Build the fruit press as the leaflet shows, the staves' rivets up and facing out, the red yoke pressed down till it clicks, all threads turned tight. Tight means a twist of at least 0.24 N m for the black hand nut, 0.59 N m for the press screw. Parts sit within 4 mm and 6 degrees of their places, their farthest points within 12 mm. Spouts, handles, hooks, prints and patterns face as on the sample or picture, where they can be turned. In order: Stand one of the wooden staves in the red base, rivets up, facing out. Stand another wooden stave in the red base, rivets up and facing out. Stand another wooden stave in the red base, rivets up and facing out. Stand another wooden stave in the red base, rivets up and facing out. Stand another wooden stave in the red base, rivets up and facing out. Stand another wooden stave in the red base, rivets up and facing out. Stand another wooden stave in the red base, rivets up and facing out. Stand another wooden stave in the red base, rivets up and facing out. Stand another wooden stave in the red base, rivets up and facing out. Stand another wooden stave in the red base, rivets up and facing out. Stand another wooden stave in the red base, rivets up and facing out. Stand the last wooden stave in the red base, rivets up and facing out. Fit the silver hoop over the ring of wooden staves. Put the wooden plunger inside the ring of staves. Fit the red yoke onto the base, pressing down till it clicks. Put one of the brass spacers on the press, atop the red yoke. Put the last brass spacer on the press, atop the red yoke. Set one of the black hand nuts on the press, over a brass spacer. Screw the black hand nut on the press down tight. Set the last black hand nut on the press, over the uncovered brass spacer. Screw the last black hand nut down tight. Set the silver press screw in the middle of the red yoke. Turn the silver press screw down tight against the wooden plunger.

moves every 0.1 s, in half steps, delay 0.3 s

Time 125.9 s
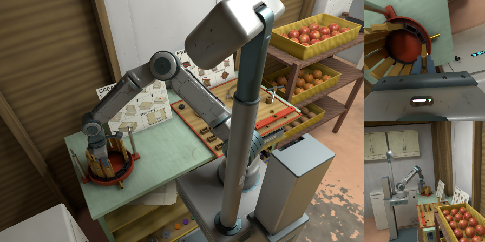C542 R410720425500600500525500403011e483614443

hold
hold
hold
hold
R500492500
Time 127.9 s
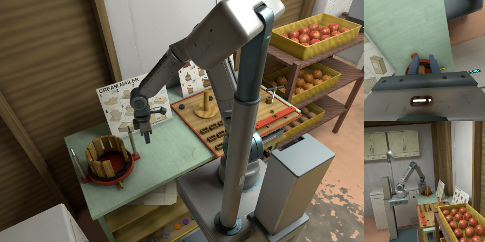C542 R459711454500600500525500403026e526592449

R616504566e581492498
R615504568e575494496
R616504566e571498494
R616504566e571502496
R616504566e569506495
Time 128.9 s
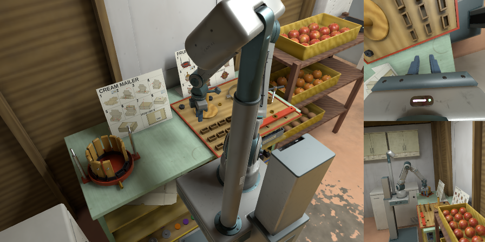C542 R519713489500600500523500403026e565590447

R613504567
R611504567500502500500e564534507
R598502557e558532506
R579502545
R546500530
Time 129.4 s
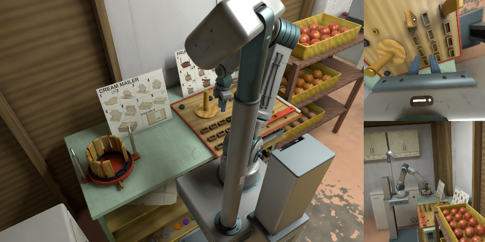C542 R549714506500600500523500403026e582597449

R522500515
R509500506
hold
hold
hold
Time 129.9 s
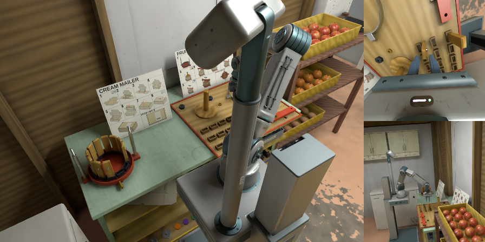C542 R564715515500600500522500403026e588601450

hold
R498506499
R498516499
R498530499
R500540500
R500534500
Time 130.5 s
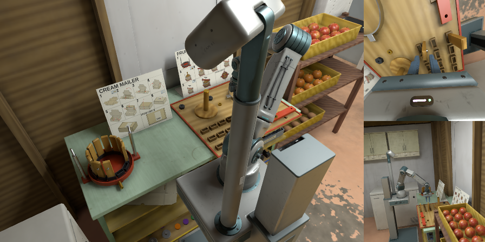C542 R564716515500600500522500403026e588602450

R500520500
R500508500
hold
hold
R501498498500500500474
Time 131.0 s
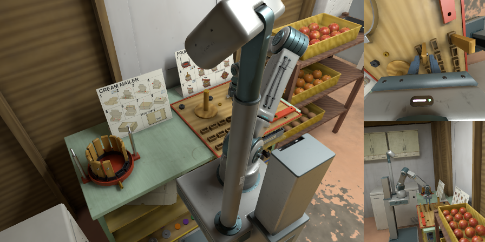C542 R564723515500600500522500403026e588605454

hold
R500500500
hold
hold
hold
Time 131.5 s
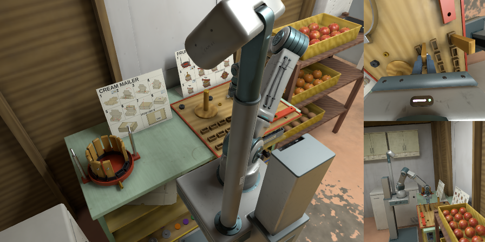C542 R564723515500600500522500403011e588605454

R500492500
R500480500
R497456497
R488436493500498500500
R465430479500496500500
R443438466500494500500e473458461
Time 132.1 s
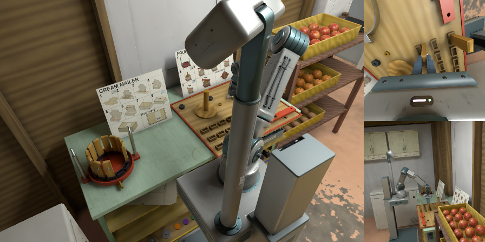C542 R564719515500600500522500403011e588603452

R416454451500490500500
R399470440500488500500
R388482435499488502500
R386484434497488501500
R389484433498488499500
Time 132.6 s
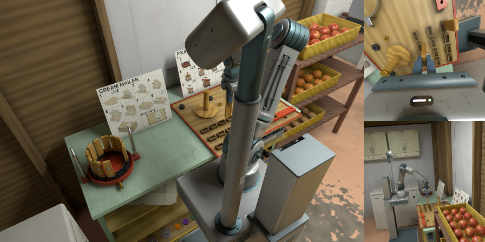C542 R550705507500600501528501404011e582594444

R389484433500488500500e448478485
R387484433500488500500e451482489
R388482435499488502500e451486493
R386482434499488502500e450490497
R386484434500486500500
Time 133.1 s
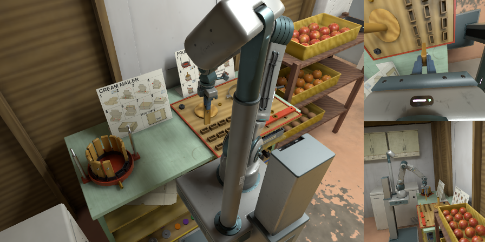C542 R518700488500600501539501408011e564585438

R388484435500486500500
R388482435499488502500
R388482435499488502500
R388482435499488502500
R386484436500488500500
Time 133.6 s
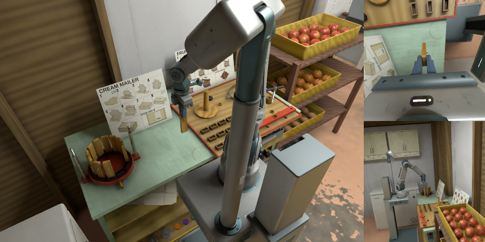C542 R488696470500600501549501413011e550583438

R386484434500488500500
R386482434499488502500e431524526
R386482434499488502500
R386482434499488502500
R386482434500486500500
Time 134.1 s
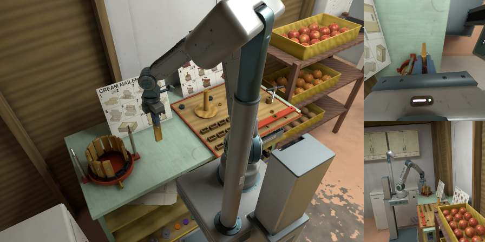C542 R459691453500600501559501419011e533586443

R388484435500486500500
R391490439499488502500
R407510447499490502500
R427534457499492502500e426544507
R456570476e441546513
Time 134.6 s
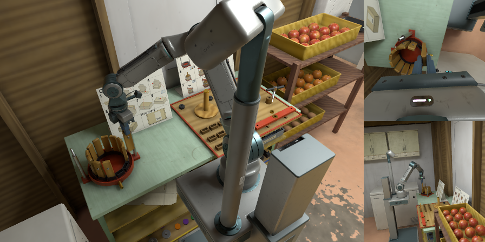C542 R429688436500600500567500426011e510595445

R479596489e452546517
R495600496
R500584500
R502554501502498501500
R502528501
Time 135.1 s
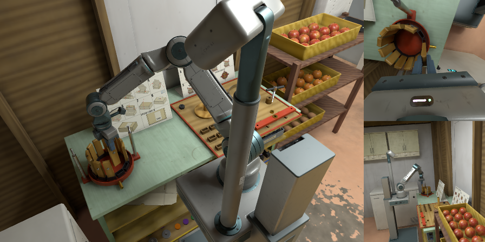C542 R418706430500600500570500428011e495607448

hold
R500502500
hold
hold
hold
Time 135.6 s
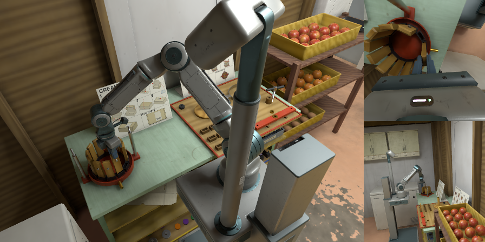C542 R418714430499600501571501429011e492610449

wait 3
R503500499
R503504499
R503506499
R500510500
R500510500
R500510500
R500510500
R500510500
